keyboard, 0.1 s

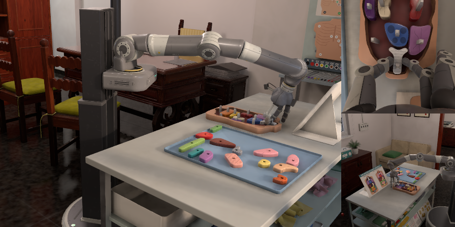R 495 587 1741, -26 94 23, 64 -1 77, 20, tips 0 -24 176, 30 107 171, 0 20 178, -30 95 177. Base. Camera 1450, 1 31 95, 100 -4 0

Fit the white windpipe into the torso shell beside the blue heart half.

> f1 x15
